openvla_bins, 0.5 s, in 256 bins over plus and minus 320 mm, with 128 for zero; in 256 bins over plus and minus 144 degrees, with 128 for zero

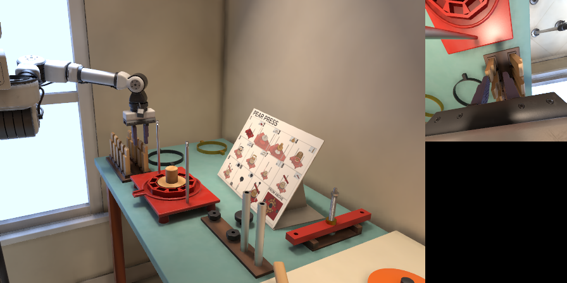R -275 -1 1368, -1 94 33, -88 14 -45, 30. Base. Camera 1349, 2 -95 -32

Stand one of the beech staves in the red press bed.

133 133 132 128 128 128 70 128 128 128
